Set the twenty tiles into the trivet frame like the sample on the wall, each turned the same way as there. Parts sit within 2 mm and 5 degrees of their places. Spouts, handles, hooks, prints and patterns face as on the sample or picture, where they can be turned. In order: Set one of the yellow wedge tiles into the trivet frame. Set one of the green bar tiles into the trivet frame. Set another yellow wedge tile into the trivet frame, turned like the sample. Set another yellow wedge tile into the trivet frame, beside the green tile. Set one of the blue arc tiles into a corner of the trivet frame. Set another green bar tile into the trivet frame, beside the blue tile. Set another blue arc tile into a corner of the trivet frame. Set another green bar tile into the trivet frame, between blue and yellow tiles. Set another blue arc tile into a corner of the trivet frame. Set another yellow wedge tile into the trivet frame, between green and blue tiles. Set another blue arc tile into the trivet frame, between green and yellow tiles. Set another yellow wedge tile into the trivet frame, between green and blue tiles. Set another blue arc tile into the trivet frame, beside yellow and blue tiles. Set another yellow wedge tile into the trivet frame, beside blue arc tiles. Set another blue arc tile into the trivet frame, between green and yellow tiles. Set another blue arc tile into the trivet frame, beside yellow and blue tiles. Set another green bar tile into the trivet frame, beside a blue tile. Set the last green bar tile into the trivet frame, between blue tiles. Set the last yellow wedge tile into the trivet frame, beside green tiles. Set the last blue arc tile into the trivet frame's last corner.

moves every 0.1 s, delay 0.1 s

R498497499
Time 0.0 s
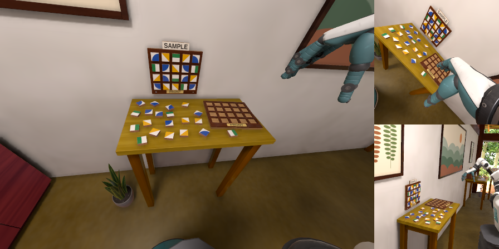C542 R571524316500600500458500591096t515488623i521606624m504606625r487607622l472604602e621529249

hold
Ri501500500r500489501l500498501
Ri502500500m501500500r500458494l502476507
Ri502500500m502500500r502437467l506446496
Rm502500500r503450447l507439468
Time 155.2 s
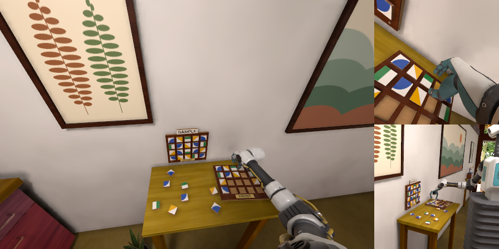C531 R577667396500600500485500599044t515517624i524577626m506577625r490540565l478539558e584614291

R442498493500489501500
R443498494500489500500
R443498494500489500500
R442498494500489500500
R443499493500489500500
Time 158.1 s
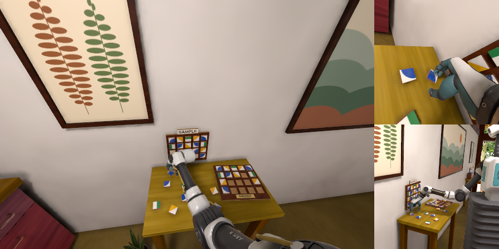C531 R477672385500600500424500565044t515517624i524577626m506577625r490540566l479539560e518627295

hold
R499506499498500497500
R499512499496500495500
R498511499497500496500
R499505499
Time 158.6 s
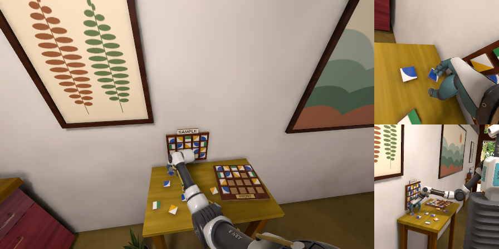C531 R478675385503600497424505564044t515517624i524577626m506577625r490540566l479539560e517625297

R500501493
R501499488
R501496489
R499493495
R492491505501500501500
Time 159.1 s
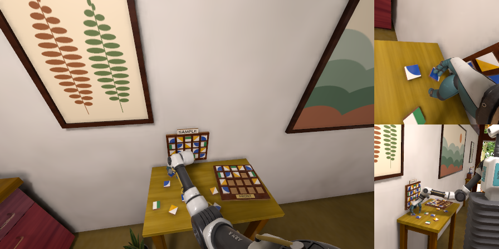C531 R478676383505600496424506564045t515517624i524577626m506577625r490540566l479539560e517627295

R485492511502500503500
R485494511503500504500
R490496507503500503500
R496498502502500502500
hold
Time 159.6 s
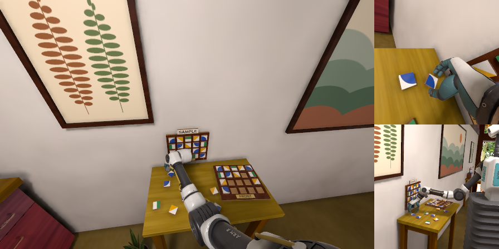C531 R473674387501600499424501565045t515517624i524577626m506577625r490540566l479539560e515624297

hold
R499507500501499500500
R499514501501498500500t500501500i500499500
R499514501t500506499i500497499m500498499r500500499l500500499
R500507500500499500500t500505500i500494500m500495500l499500500
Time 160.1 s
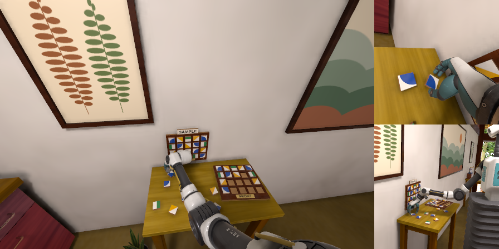C531 R473678387500600500423500563044t515518624i524577626m506577625r490540566l479539560e515623298

R499503499t500504500l500500501
R500501498t500503500i500496500m500496500l500500501
Rt500499500i500500499m500495500
Rt500504499i500497499m500499499l500500499
Rt501510498i500495499m500497499r500500498l501500497
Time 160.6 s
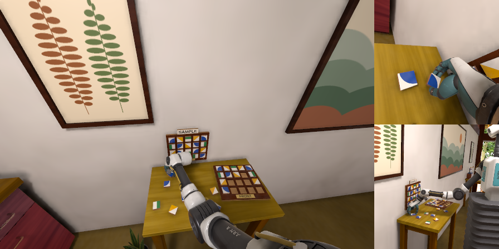C531 R473679388500600500422500563035t515521624i524572625m506572625r490540566l478539560e515623298

Rt501515497i499493499m500496498r500500497
Rm500495499r500500497l501501497
Ri499493499m500494499r500500497l501500497
Rr500500497l501500498
Rr500500497l500500498
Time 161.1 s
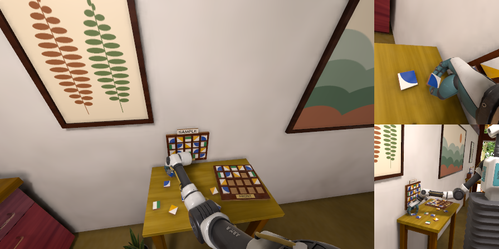C531 R473680387500600500422500563033t515523624i524571625m506571625r490540562l479539556e515623298

Rr500500497l500500498
hold
Rr500501498l500501498
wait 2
R499488499r499501499l500501499
R501478498500501500500
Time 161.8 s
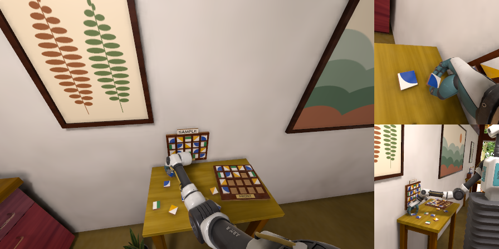C531 R473680388500600500422500563033t515523624i524571625m506571625r491541558l479540552e515623298

R508473497500504500500
R518476495500508500500t502513497r500501499l500501499
R534480493500511500500
R547483491500513500500
R556489489500514500500
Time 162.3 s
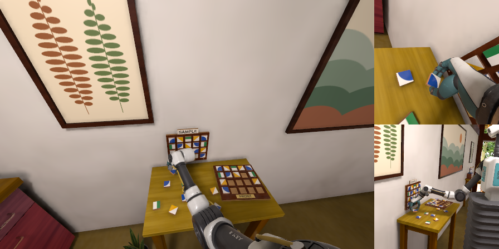C531 R480670386500600500428500570033t515523624i524571625m506571625r490542556l478542551e520627294

R557494489500514500500
R558498489500514500500
R557499489500513500500
R557499488499513500500
R558499488499514499500
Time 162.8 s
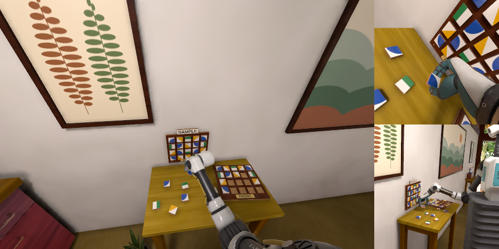C531 R508667381499600501447499585033t515523624i524571625m506571625r490542556l478542551e542634286

R558498489500514499500
R557498489500513500500
R558498489500513500500
R558499489500514500500
R558500489500514499500
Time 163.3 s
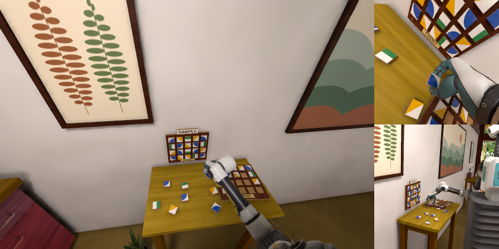C531 R536667376500600500468500595033t515523624i524571625m506571625r490542556l478542551e571630279

R556501489500514500500
R551505490500514500500
R543510491500513500500
R530511494500510500500
R518508497500507499500
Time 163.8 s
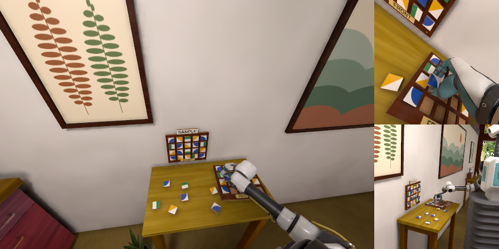C531 R563670372500600500491500600033t515523624i524571625m506571625r490542556l478542551e595614272

R507503499t500513497i499492498r500501500
R502501499
hold
hold
R499498500500500500500
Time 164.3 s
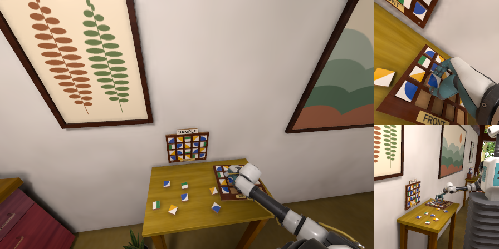C531 R568672371500600500497500600033t515523624i524570625m506571625r490543556l478542551e597613271

hold
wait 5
R498499500
hold
Rt502513498
R499499500
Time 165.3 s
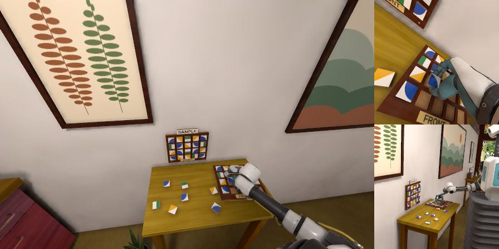C531 R568672371500600500497500600033t514523624i524570625m506571625r490543556l478542551e597613271

hold
hold
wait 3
R499503500
R499508500
R499509500
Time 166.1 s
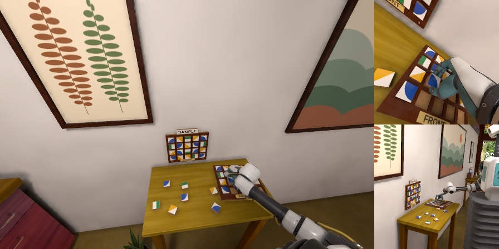C531 R568673371500600500497500600033t515523624i524570625m506571625r490543556l478542551e597614271

R499507500t501510498i500495499m500496499
Rt500503500i500498500m500499500
R498500499t500499500i500501500m500501500
Rt500497500i500503500m500504500
R499499499i500504500m500504500
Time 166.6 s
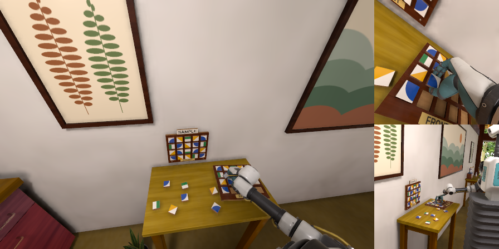C531 R568676371500600501497499600035t515521625i524571625m506571625r490543556l478542551e594616271

hold
Ri500501500
Rm500503501
R499493500
R499483501
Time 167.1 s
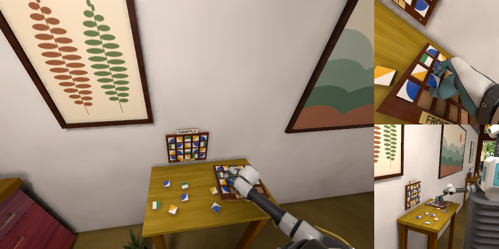C531 R568675371500600500497500600040t515519624i524574625m506574625r490543556l478542551e595616271

R494479498500499500500t500497500i500502500m500503500r500499501l500499501
R487483494500496500500t500498500r500500503
R475489489499493500500i500502500m500501500r500499504l501498505
R464491485500490500500r500499503l501499503
R456494482500489500500r500497504l501499506
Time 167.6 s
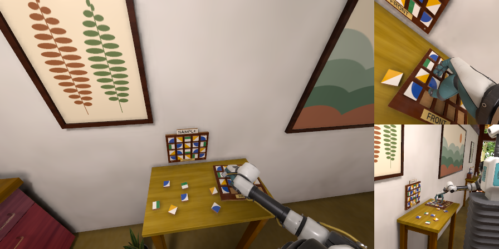C531 R561669368500600500491500600044t515517624i524576625m506577625r490542560l478540554e598612271

R455499482500490500500r500498504l500499504
R457506483500490500500l500499504
R464513486500490500500r500500502
R473516489500491500500r500500502
R483513493500493500500
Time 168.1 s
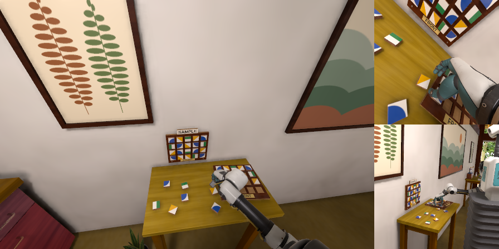C531 R542671360500600500474500596044t515517624i524576625m506577625r490540564l478539559e585626265

R490508496
hold
hold
hold
R499506500499500500500
R499513499t500501500m500499500
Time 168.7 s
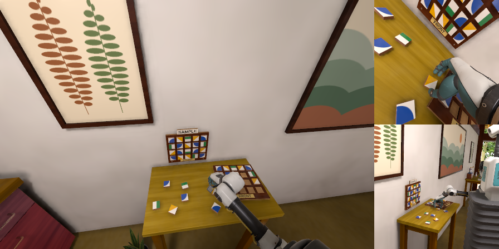C531 R539674359500600501469499595045t515517624i524576625m506577625r490540565l478539559e579630262

R499513499t500506499i500498500m500497499r500501500
R499507500t500505500i500496500m500495500
R499503500t500505500i500495500m500495500r500500501
R499501500t500503500i500495500m500496500
Rt500499500i500495500m501500500
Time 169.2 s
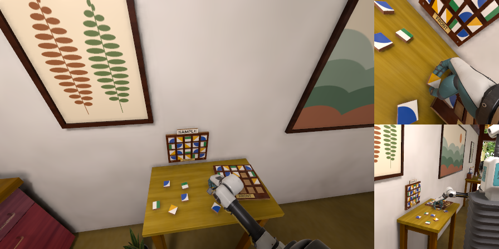C531 R539679359500600500469500595036t515522624i524573625m506573625r490540566l478539559e577632262

Rt500503500i500499500m500499500
Rt501510498i499498499m500496499r500500498l501500498
Rt501516497i499496499m499493498r500500497
Ri499494499l501501497
Ri499493499m500492498r500500497
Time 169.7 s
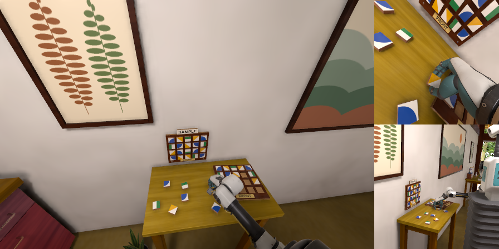C531 R539680359500600500469500595033t515523624i524572625m506572625r490540565l479539558e576632262

Rr500500497l501500498
R499493500r500500497l500500498
R499483500r500500497l500500498
R500478500500496500500
R503483500500490500500t501514497r500501497l500501498
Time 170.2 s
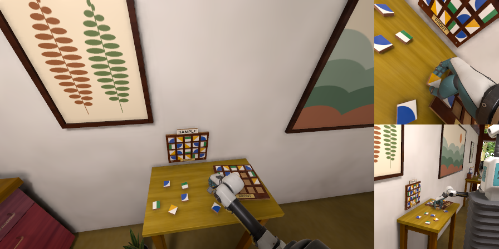C531 R539676359500600500469500595033t515523624i523571625m507571625r491540560l479540554e578631262

R507488499500485500500
R511489499500482500500
R513487500500480500500r499501498l500501498
R515488500500480500500
R516490500500480500500
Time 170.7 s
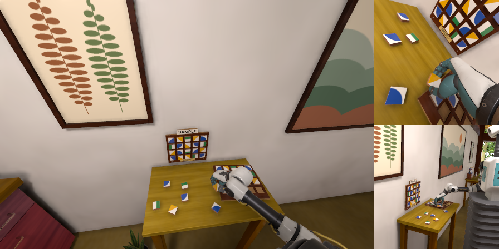C531 R543670358500600500444500583033t515523624i523571625m507571625r490541557l479541552e593618268

R517492499500480500500r500502499
R517494499500480501500
R518496499500479500500
R518498500500479500500
R518499499500480500500
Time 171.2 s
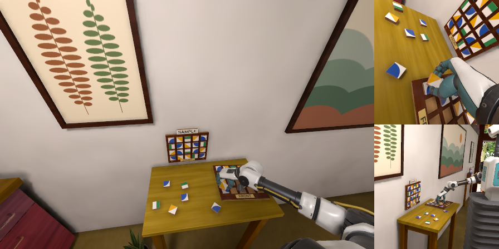C531 R553668358500600500419500558033t515523624i523571625m507571625r490543556l478542551e607595277

R517500499500480500500
R517502499500479500500
R516504499499479500500
R516505499499479500500
R515506499500480500500
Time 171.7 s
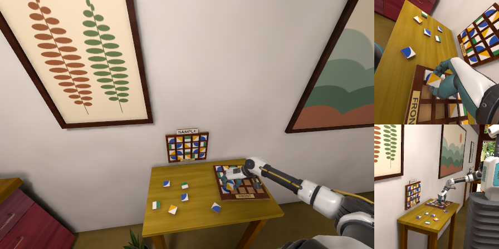C531 R562669358500600500404500527033t515523624i523571625m507571625r490543556l478542551e607591283

R513506499500480500500
R510505498500482500500
R506503499500487500500
R504501499500492499500
R501499499
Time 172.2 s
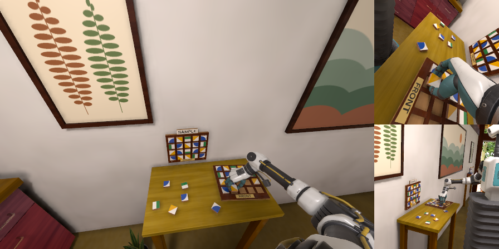C531 R567672358499600500400499499033t515523624i523571625m507571625r490543556l478542551e600600286

hold
hold
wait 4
R500503499
R500507498
R499509498
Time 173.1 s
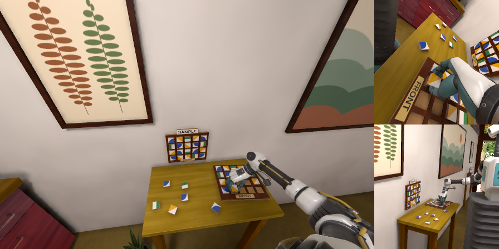C531 R568673358500600500400500497033t515523624i523571625m507571625r490543556l478542551e599601286

R499507499t500510498i500495499m499495498
Rt500503500i500498500m500498500
R500499500t500499500i500501500m500501500
Rt500497500i500504500m500504500
hold
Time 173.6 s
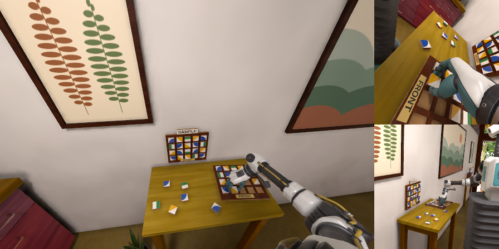C531 R568676358500600500400500497035t515522625i524572625m507571625r490543556l478542551e598604286

Rt500498500
R499498499i499500500m500503501
hold
Rm500503501
Rm501503501
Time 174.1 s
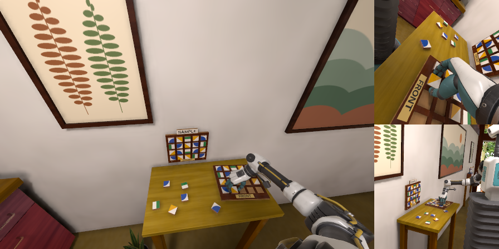C531 R568676358500600500400500497039t515520624i523575625m506573625r490543556l478542551e598603286

Ri501500500m501504501
hold
hold
Rm500504501
R498493499m500505501
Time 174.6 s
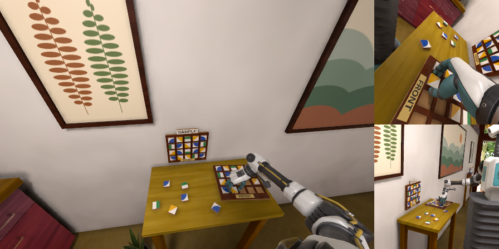C531 R568676358500600500400500497039t515519624i524574625m507574625r490543556l478542551e598603286

R499483499
R493478500t500498500i500502500m500506500
R483482501500499500500m500503500r500500501l500500501
R467487503t500498500m500499500r500498504l500499503
R451491505500499500500m499497500r500499504
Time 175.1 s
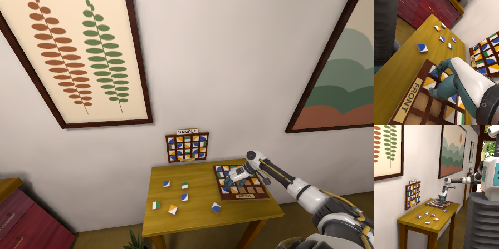C531 R565669358500600500400500496045t515518624i524576625m507580626r490543556l478542551e601599286

R441494507500499500500r500498506l501498505
R437496507500499500500r500499505l500500503
R438498507500499500500r500500504l500500503
R438498507500499500500r500500502l500500502
R438498507500498500500r500500502
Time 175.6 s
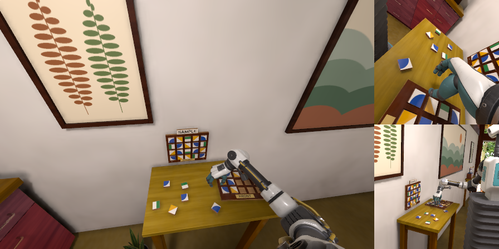C531 R536667361500600500400500495044t515517624i524576625m506577626r490541564l478540557e578620290

R438498507l500500501
R439499506l500500501
R439499506501499500500r500500501
R438498506
R438498506500499500500
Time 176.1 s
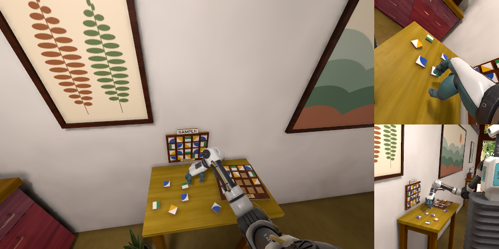C531 R509667365500600500400500493044t515517624i524576625m506577626r490541566l478540559e553629294

R438499506500499500500l501499501
R438500506
R443504505501499500500
R451512504501499500500
R463516503501498500500
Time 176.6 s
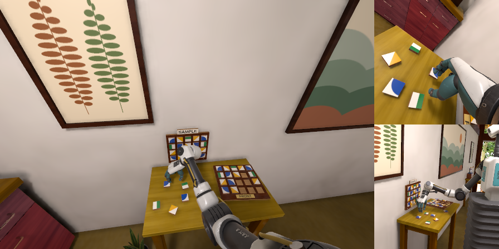C531 R479668368500600499400500491044t515517624i524576625m506577626r490540566l479539560e524626298

R477513501
R488507500
R496503499
hold
hold
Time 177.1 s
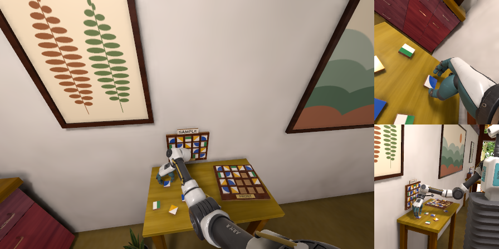C531 R468674369500600500401500489044t515517624i524576625m506577626r490540566l479539560e515622300

R499498499
hold
R499502499
R500510499
R500513499t500503500i500498500m500498499
R500510499t501508499i500496500m500495499r500500498l500500498
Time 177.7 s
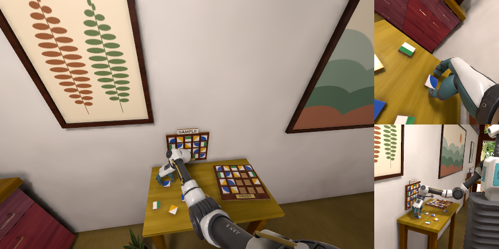C531 R468677369500600500401500489044t515517624i524576625m506577626r490540566l479539560e515622300

R500504499t500505500i500495500m500495500r499500500l500501500
R500502498t500504500i500495500m500496500l500500501
Rt500499500i500499500m501500500r500500501l500500501
Rt500505499i500498499m500499499r500500499l500500499
Rt501511498i499496499m500496499r500500497l501500497
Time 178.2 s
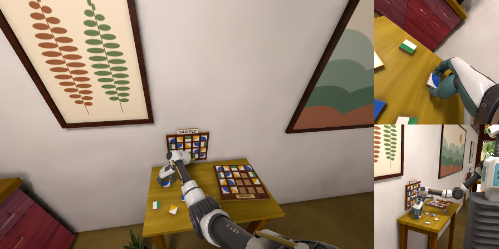C531 R468679369500600500401500489036t515521624i524572625m506573625r490540566l478539560e515622300

Rt501514497i499494499m500494498r500500497
Rr500500497l501501497
Rt501513497i499493499m500493498r500500497
Rl500500498
Rr500500497l500500498
Rl500500498
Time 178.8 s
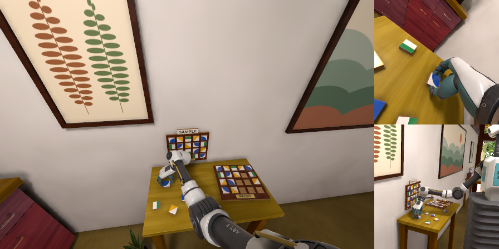C531 R468680369500600500401500489033t515524624i523572625m507572625r490540561l479540555e515622300

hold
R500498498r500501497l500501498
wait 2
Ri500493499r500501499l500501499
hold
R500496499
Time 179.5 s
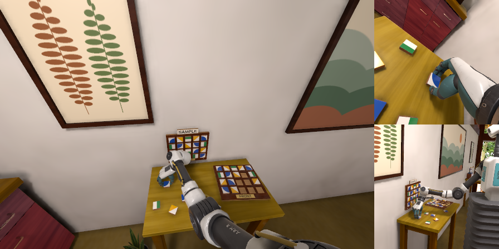C531 R468680369500600500401500489033t515524624i524571625m507572625r490541557l478541551e515622300

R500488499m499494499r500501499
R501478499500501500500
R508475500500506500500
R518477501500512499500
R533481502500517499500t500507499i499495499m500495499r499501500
